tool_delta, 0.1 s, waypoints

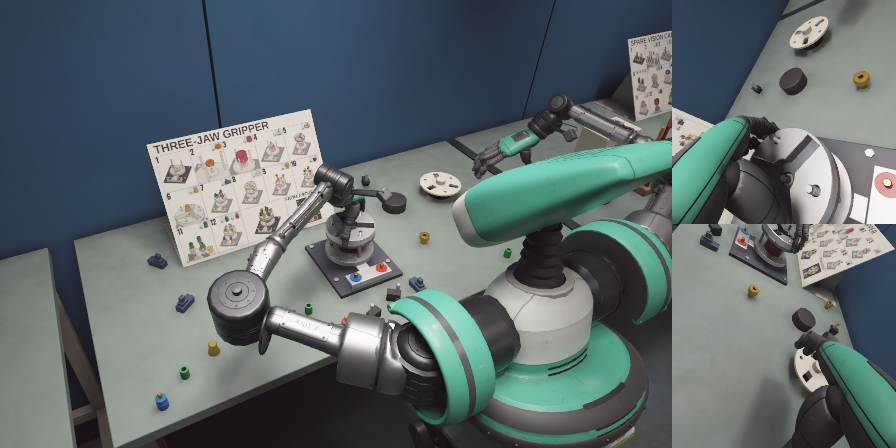R 479 728 1137, 0 100 0, -100 0 -10, 96, tips 15 -35 109, 21 128 109, 4 128 110, -13 129 106, -30 124 85. L 55 741 926, 2 100 0, -29 0 -96, 96, tips 15 19 119, 21 -111 121, 4 -110 123, -12 -106 122, -28 -102 103. Base. Camera 840, 1 62 78, 100 -2 0

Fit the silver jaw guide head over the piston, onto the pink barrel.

R500499500500500500499t500500500i500500500m500501500r500501499l500500500 L501502502500501500500t500499500i500501501m500501501r500500500l500499500 B500500500
